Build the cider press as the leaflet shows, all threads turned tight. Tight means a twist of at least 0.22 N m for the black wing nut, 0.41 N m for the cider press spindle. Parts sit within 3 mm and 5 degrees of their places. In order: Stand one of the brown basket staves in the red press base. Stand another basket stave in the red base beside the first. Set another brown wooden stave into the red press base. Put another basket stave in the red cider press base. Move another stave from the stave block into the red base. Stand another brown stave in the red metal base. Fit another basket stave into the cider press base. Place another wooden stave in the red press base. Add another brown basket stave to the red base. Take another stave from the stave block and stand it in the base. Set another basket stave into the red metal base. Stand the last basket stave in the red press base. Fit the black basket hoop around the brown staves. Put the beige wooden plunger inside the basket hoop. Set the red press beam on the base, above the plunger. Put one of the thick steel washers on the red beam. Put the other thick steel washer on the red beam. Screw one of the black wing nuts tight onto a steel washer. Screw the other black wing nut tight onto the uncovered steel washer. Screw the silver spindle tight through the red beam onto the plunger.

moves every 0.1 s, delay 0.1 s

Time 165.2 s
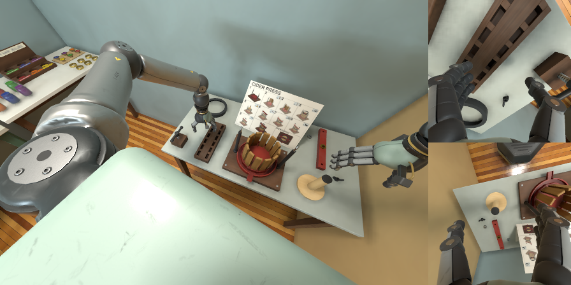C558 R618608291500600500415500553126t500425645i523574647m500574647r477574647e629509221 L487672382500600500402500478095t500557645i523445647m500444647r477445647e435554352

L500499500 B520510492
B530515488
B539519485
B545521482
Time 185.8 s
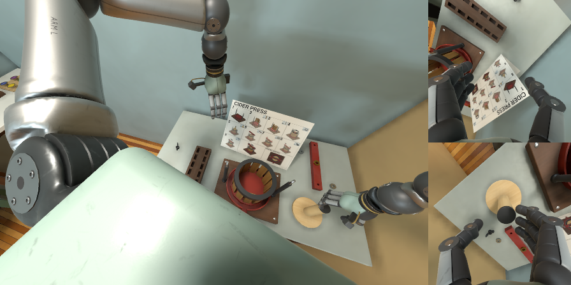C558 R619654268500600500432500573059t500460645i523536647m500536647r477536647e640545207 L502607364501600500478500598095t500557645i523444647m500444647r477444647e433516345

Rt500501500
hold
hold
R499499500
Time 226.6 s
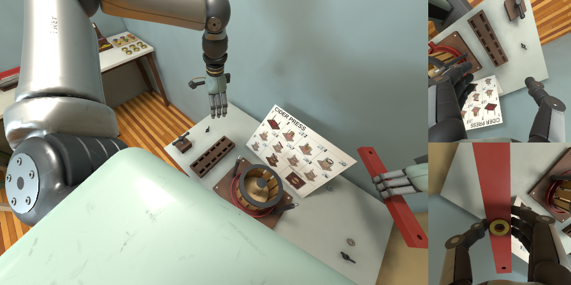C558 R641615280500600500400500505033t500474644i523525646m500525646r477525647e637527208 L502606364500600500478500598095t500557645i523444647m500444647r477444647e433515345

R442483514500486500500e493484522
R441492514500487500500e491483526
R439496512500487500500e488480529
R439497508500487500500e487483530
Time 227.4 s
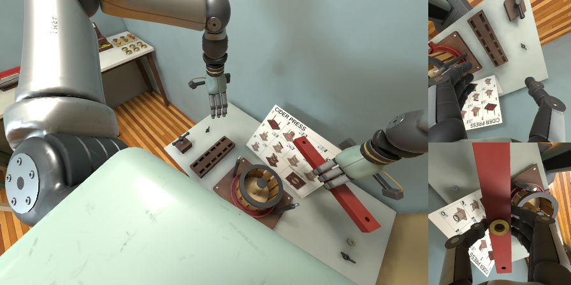C558 R590609288500600500406500465033t500474644i523525646m500525646r477525647e629512228 L503606364500600500478500598095t500557645i523444647m500444647r477444647e433515345

R439499491500486501500e480491534
R441500490500486501500e477492535
R441504490500484500500
R443509490500483500500e472506545
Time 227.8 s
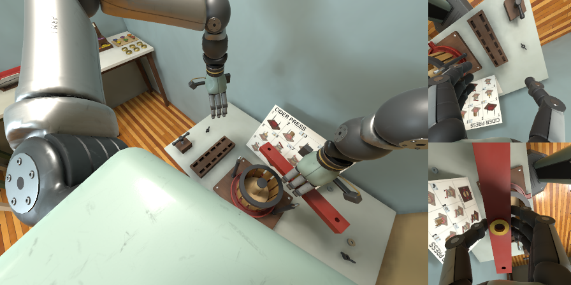C558 R564611284501600500416500445033t500474644i523525646m500525646r477525647e620508243 L503606364500600500478500598095t500557645i523444647m500444647r477444647e433515345

R452516492500486501500e475514542
R466522494500490501500e479516534
R484521496500494501500e487516521
R496516497e496512510
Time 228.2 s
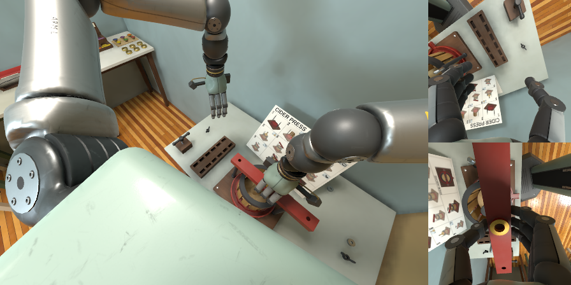C558 R545619281500600499428500430033t500474644i523525646m500525646r477525647e609512261 L503607364501600500478500598095t500557645i523444647m500444647r477444647e434515344

R501507498
R501501498
hold
hold
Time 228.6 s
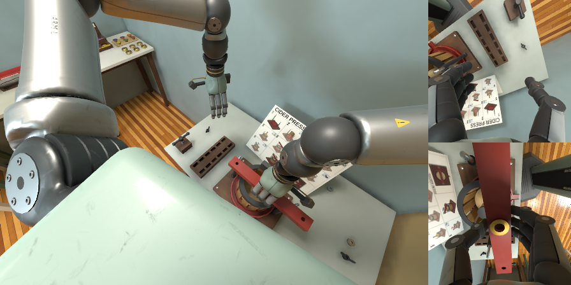C558 R545623281500600500429500430033t500474644i523525646m500525646r477525647e607515265 L503607364500600500478500598095t500557645i523444647m500444647r477444647e433515345

hold
hold
hold
hold
R501498498
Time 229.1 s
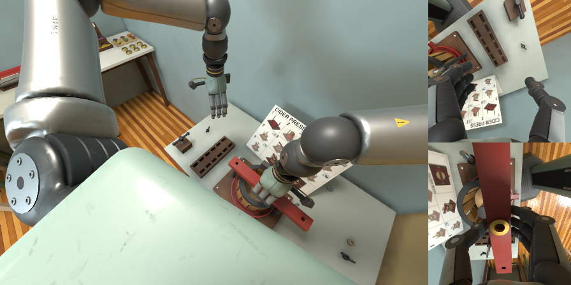C558 R545623281500600499429499430033t500474644i523525646m500525646r477525647e607516265 L503607364500600500478500598095t500557645i523444647m500444647r477444647e433515344

R501498497
R501498497
hold
hold
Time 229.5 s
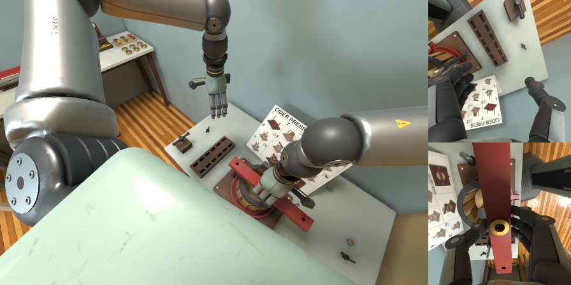C558 R545624281500600500429500430033t500474644i523525646m500525646r477525647e608516264 L503607364500600500478500598095t500557645i523444647m500444647r477444647e433515345

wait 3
R504498508
R509500518
R511501523500500501500
R510501521
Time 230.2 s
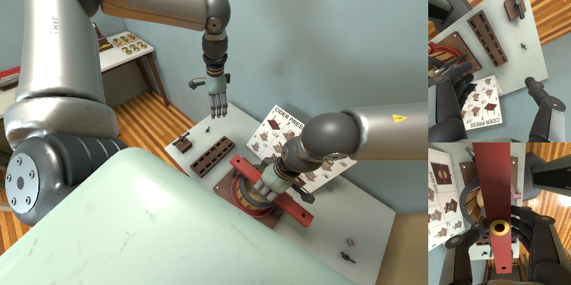C558 R547624285500600500429500430033t500474644i523525646m500525646r477525647e609517264 L503607364501600500478500598095t500557645i523444647m500444647r477444647e434515345

R508501517
R505501510500500500500
R502503503
R500504500
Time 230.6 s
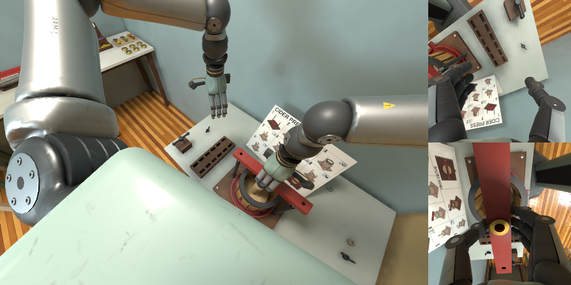C558 R550626293499600499429498430033t500474644i523525646m500525646r477525647e609519264 L503607364500600500478500598095t500557645i523444647m500444647r477444647e433515344

R500505499
R500504499
R500501498
Rt500538481i500477492r500476491e500498499
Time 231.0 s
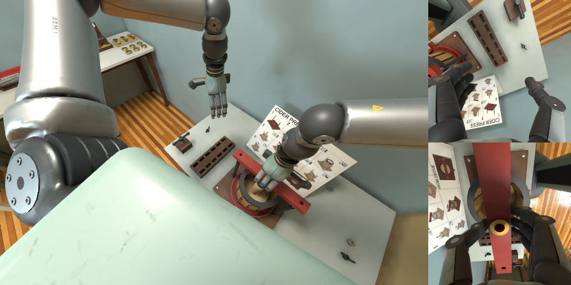C558 R550629293499600499429498430033t500474644i523525646m500525646r477525647e609521265 L503607364501600500478500598095t500557645i523444647m500444647r477444647e433515344

hold
hold
R500503498
R501509499
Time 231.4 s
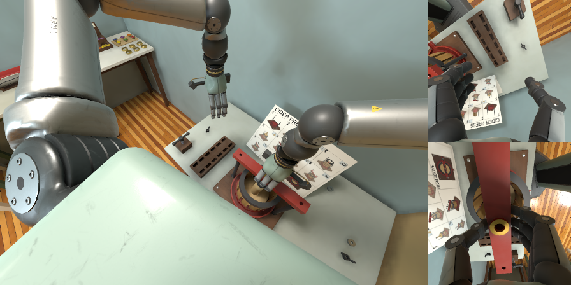C558 R550629293499600499429499430033t500474644i523525646m500525646r477525647e609521265 L503606364500600500478500598095t500557645i523444647m500444647r477444647e433515344

R501511499
R500511499
R499511498
R500509498
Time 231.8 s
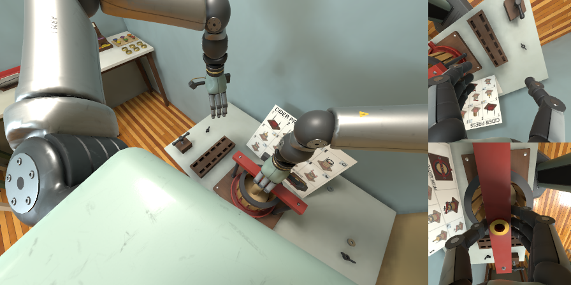C558 R550635293499600499429498430033t500474644i523525646m500525646r477525647e609525267 L503606364500600500478500598095t500557645i523444647m500444647r477444647e433515344

R500504498
hold
hold
R500500498t500530487i500482494m500482494r500482494
Rt500511497i500494498m500494498r500494498
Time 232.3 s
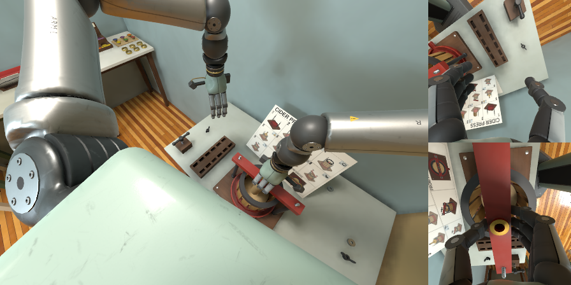C558 R550638293499600499429499430033t500474644i523525646m500525646r477525646e609527268 L503606364500600500478500598095t500557645i523444647m500444647r477444647e433515344

Rt500499500i500501500m500501500r500501500
hold
Ri500501500m500501500r500501500
Rt500500499i500501500m500501500r500501500
Rt500498500i500503500m500503500r500503500
Rt500493500i500508500m500508500r500508500
Rt500490500i500508500m500508500r500508500
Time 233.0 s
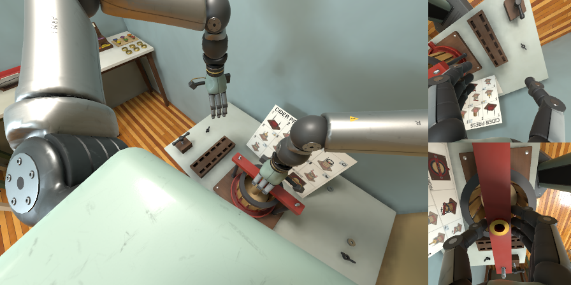C558 R550638293499600499429499430040t500470644i523528647m500528646r477528647e609527268 L503606364500600500478500598095t500557645i523444647m500444647r477444647e433515345

R500499499t500494501
hold
Ri500501500m500501500r500501500
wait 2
R500492498e499492498
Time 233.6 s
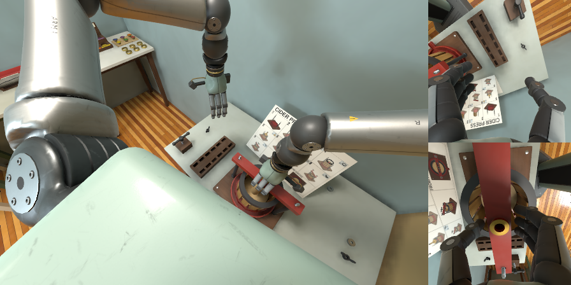C558 R550638293499600499429499430054t500463645i523535647m500535646r477535647e609527268 L503606364500600500478500598095t500557645i523444647m500444647r477444647e433515345

R500484498
R500481499
R501484499
R501490499
